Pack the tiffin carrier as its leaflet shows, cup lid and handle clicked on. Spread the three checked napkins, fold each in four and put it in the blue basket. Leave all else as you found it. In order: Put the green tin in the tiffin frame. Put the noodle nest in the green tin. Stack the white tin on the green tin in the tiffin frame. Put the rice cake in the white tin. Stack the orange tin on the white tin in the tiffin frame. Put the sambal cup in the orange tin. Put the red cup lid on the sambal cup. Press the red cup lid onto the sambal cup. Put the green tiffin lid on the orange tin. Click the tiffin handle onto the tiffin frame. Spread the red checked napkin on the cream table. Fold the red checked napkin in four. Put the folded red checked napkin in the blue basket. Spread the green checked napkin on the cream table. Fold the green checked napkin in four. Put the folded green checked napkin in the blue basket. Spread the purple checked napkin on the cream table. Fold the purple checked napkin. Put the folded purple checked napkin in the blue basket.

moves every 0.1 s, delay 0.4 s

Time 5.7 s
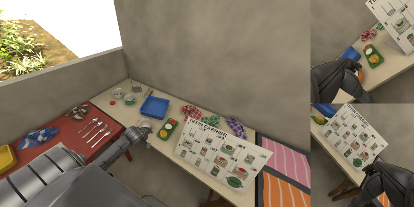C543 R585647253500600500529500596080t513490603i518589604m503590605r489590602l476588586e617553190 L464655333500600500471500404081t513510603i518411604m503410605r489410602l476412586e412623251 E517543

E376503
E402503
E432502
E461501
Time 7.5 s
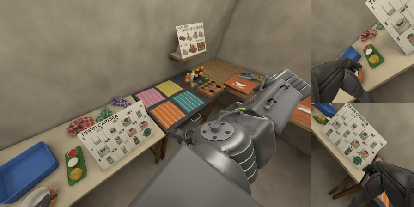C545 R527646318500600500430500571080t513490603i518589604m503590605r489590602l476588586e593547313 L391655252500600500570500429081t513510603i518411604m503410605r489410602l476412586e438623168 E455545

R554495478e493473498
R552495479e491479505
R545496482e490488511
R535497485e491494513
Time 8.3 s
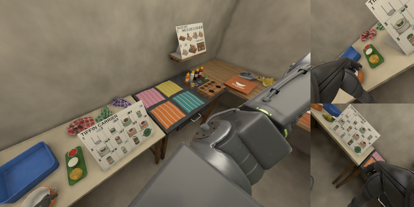C545 R561644305500600500430500571080t513490603i518589604m503590605r489590602l476588586e592530308 L391655252500600500570500429081t513510603i518411604m503410605r489410602l476412586e438623168 E455545

hold
hold
B504504499
B511511497
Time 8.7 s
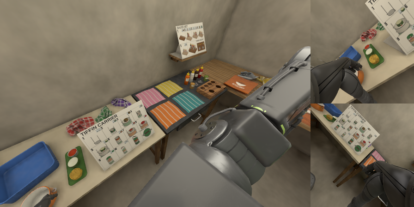C545 R564643304500600500430500571080t513490603i518589604m503590605r489590602l476588586e591529309 L391655252500600500570500429081t513510603i518411604m503410605r489410602l476412586e438623168 E455545

B519519495
B526526493
B532533492
B538539491
B542543489
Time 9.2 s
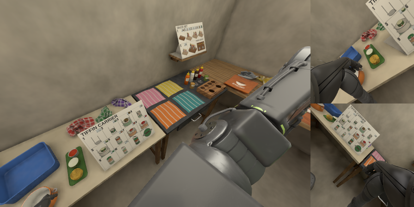C545 R563643304499600500429500571080t513490603i518589604m503590605r489590602l476588586e587529309 L390654252499600500570500429081t513510603i518411604m503410605r489410602l476412586e434623168 E455545

B546546488
B548547488
B548548488
B547548488
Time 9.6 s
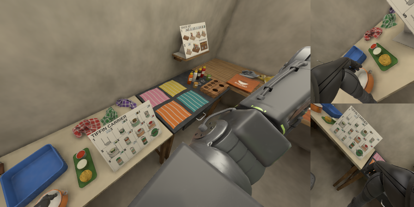C545 R563643304500600500430500571080t513490603i518589604m503590605r489590602l476588586e588529309 L390655252500600500570500429081t513510603i518411604m503410605r489410602l476412586e434623169 E455545

B546546488
B543543489
B538538490
B532533492
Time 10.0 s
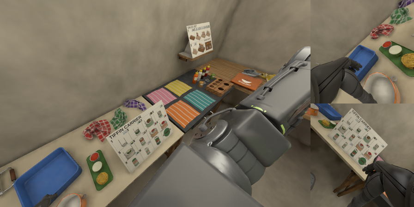C545 R564643304500600500430500571080t513490603i518589604m503590605r489590602l476588586e588529309 L391655252500600500570500429081t513510603i518411604m503410605r489410602l476412586e434623168 E455545

B526526493
B519519495
B511511497
hold
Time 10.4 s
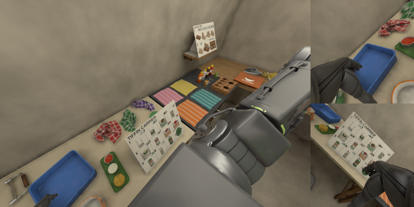C545 R564643304500600500430500571080t513490603i518589604m503590605r489590602l476588586e591529309 L391655252500600500570500429081t513510603i518411604m503410605r489410602l476412586e437623169 E455545

B501501500
hold
B502502499
B503503499
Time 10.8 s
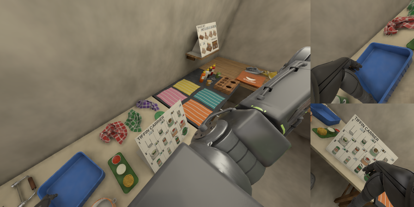C545 R565643303500600500430500571080t513490603i518589604m503590605r489590602l476588586e593529309 L392655252500600500570500429081t513510603i518411604m503410605r489410602l476412586e440623168 E455545

B503504499
B504504499
B504504499
B505505499
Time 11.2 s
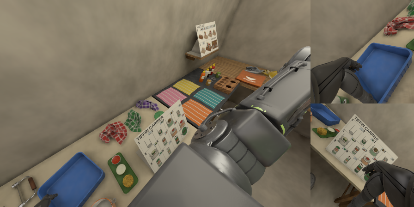C545 R563643304500600500430500571080t513490603i518589604m503590605r489590602l476588586e590529309 L390654252500600500570500429081t513510603i518411604m503410605r489410602l476412586e437623168 E455545

B505505499
B506506498
B506506498
B507507498
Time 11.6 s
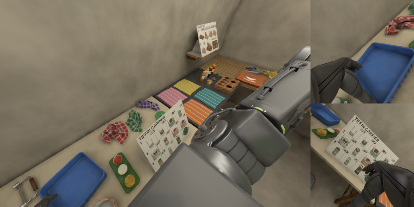C545 R564643304500600500430500571080t513490603i518589604m503590605r489590602l476588586e591529309 L391655252500600500570500429081t513510603i518411604m503410605r489410602l476412586e438623168 E455545

B507507499
B507507498
B507508498
B508508498
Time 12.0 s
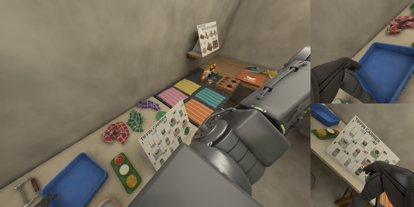C545 R564643304500600500430500571080t513490603i518589604m503590605r489590602l476588586e591529309 L391655252500600500570500429081t513510603i518411604m503410605r489410602l476412586e438623168 E455545

B508508498
B507508498
B507508498
B508507498
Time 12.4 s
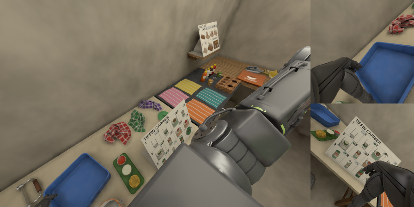C545 R564643304500600500430500571080t513490603i518589604m503590605r489590602l476588586e590529309 L391655252500600500570500429081t513510603i518411604m503410605r489410602l476412586e437623168 E455545

B508507498
B507508498
B507508498
B507507498
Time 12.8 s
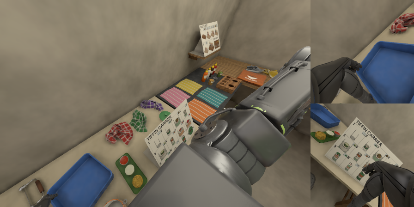C545 R564643304500600500430500571080t513490603i518589604m503590605r489590602l476588586e591529309 L391655252500600500570500429081t513510603i518411604m503410605r489410602l476412586e438623169 E455545

B506506499
B506506499
B506506499
B505505498
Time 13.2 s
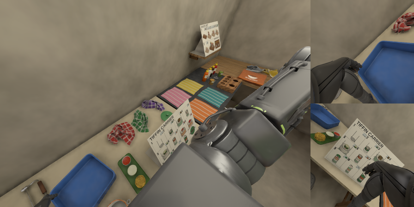C545 R564643304500600500430500571080t513490603i518589604m503590605r489590602l476588586e591529309 L391655252500600500570500429081t513510603i518411604m503410605r489410602l476412586e438623168 E455545

B504504499
B504504499
B503504499
B503503499
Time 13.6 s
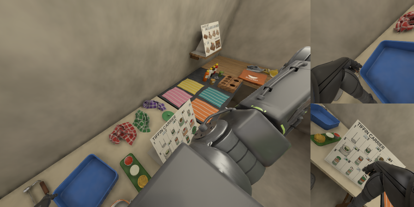C545 R564643304500600500430500571080t513490603i518589604m503590605r489590602l476588586e591529309 L391655252500600500570500429081t513510603i518411604m503410605r489410602l476412586e438623168 E455545

hold
B501501500
hold
hold
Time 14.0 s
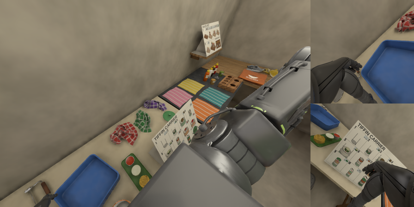C545 R564643304500600500430500571080t513490603i518589604m503590605r489590602l476588586e591529309 L391655252500600500570500429081t513510603i518411604m503410605r489410602l476412586e438623168 E455545

hold
hold
hold
hold
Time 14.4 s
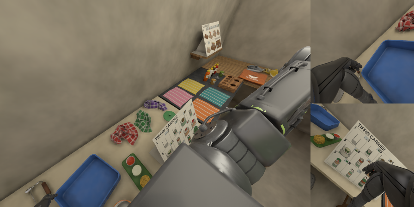C545 R564643304500600500430500571080t513490603i518589604m503590605r489590602l476588586e591529309 L391655252500600500570500429081t513510603i518411604m503410605r489410602l476412586e438623168 E455545

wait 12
E511507
E534522
E561540
E576549
E568544
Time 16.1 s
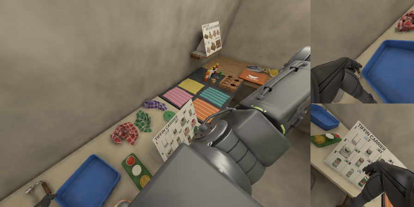C545 R564643304500600500430500571080t513490603i518589604m503590605r489590602l476588586e591529309 L391655253500600500570500429081t513510603i518411604m503410605r489410602l476412586e438623168 E455545

hold
hold
hold
hold
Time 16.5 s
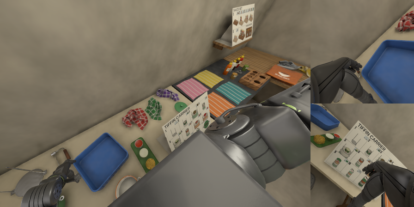C554 R579640287500600500448500586080t513490603i518589604m503590605r489590602l476588586e607527286 L399652278500600500552500414081t513510603i518411604m503410605r489410602l476412586e425620186 E469554

hold
hold
hold
E505500
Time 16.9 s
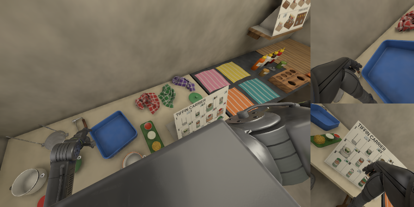C558 R584639279500600500458500591080t513490603i518589604m503590605r489590602l476588586e612526275 L404651289500600500542500409081t513510603i518411604m503410605r489410602l476412586e420619194 E475558

E524499
E554498
E588496
E617494
E636493
E642493
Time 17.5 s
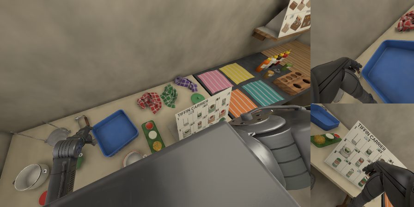C557 R589639267500600500470500595080t513490603i518589604m503590605r489590602l476588586e616526260 L412651300500600500530500405081t513510603i518411604m503410605r489410602l476412586e415619204 E482558

E635493
E614494
E582496
hold
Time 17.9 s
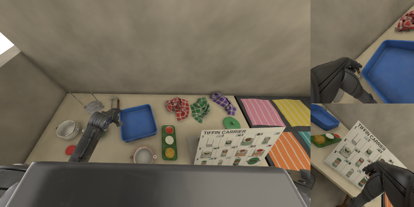C556 R593640219500600500518500598080t513490603i518589604m503590605r489590602l476588586e613526199 L452651331500600500482500402081t513510603i518411604m503410605r489410602l476412586e410620244 E510556

hold
hold
hold
hold
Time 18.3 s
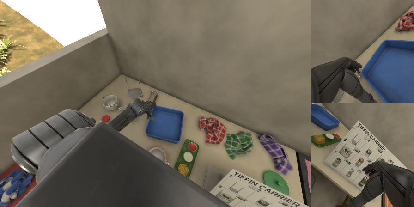C555 R579640180500600500556500583080t513490603i518589604m503590605r489590602l476588586e590526155 L494652340500600500444500417081t513510603i518411604m503410605r489410602l476412586e421620277 E534555

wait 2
L490499501t500496501i500504501m500504500r500505500l500503502
L480497503500499500500t500490501i500510501m500510500r500510500l500507504
L465495505500498500500t500489501i500513501m500512500r500512500l500509504
L454494506500498500500t500487500i500512500m500512500r500512500l501510504
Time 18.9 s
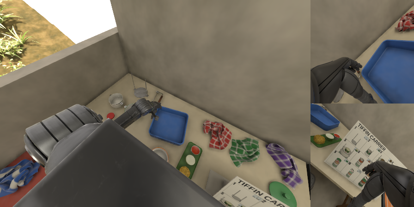C555 R577640178500600500558500582080t513490603i518589604m503590605r489590602l476588586e588526152 L497652340500600500442500418081t513510603i518411604m503410605r489410602l476412586e422620279 E535555

L447493507500498500500t500489500i500511500m500512500r500512500l501509503
L445492507500497500500t500489500i500510500m500512500r500511500l500509501
L444492508500497500500t500488500i500506500m500504500r500506500
L444492508500497500500t500499500i500501500m500501500r500501500l500501500
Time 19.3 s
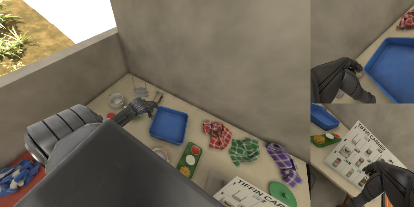C555 R577640178500600500558500582080t513490603i518589604m503590605r489590602l476588586e588526152 L487650341500600500444500417062t513498605i518424606m503423605r490423602l477422590e415616277 E535555

L444492508500497501500t500497500i500503500m500502500r500502500l500502500
L445492508500497501500t501482496i500512498m500508499
L445492508500497501500t500499500i500501500m500502500l500502500
L446492508
